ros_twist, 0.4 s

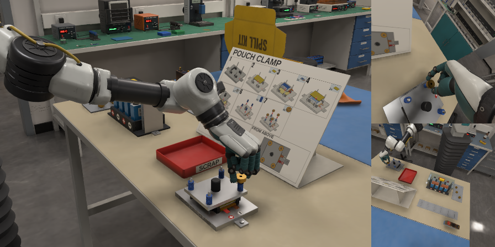R 275 -804 79, 0 0 -100, 12 -99 0, 1, tips 0 35 124, 30 58 125, 7 44 76, -10 40 68, -20 39 61. Base. Camera -400 -1070 514, 79 47 -40, 51 -86 -1

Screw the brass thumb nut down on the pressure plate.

twist: {linear: {x: 0.000, y: 0.000, z: 0.000}, angular: {x: 0.00, y: 0.00, z: 0.00}}
gripper: {position: 0.000}
thumb: {thumb_x: 0.014, thumb_y: -0.002, thumb_z: 0.001}
index: {index_x: -0.007, index_y: 0.000, index_z: -0.001}
middle: {middle_x: 0.000, middle_y: 0.000, middle_z: 0.000}
ring: {ring_x: 0.000, ring_y: 0.000, ring_z: 0.000}
little: {little_x: 0.000, little_y: 0.000, little_z: 0.000}
cmd_vel: {linear: {x: 0.000, y: 0.000}, angular: {z: 0.000}}
